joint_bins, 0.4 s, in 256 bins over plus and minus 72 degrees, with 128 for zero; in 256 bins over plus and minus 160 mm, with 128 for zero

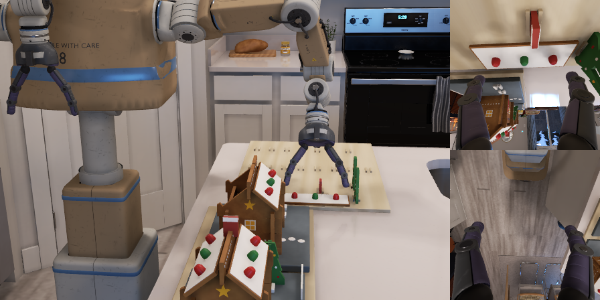R joints 126 -13 -106 79 -73 39 92, 347 7 290, 0 0 -100, 0 100 0, 126, tips 0 -74 146, 0 74 147. L joints 133 72 107 101 65 -2 7, 147 616 62, 56 0 -83, 0 100 0, 126, tips 0 74 146, 0 -74 147. Torso joints 651. Base. Camera 1588 587 604, -94 -13 -30, -13 99 -2

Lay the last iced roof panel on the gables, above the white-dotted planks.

128 128 128 128 128 128 128 255 128 128 128 128 128 128 129 136 135 123 121 128 126 255 128 128 128 128 128 128 128 128 128 128
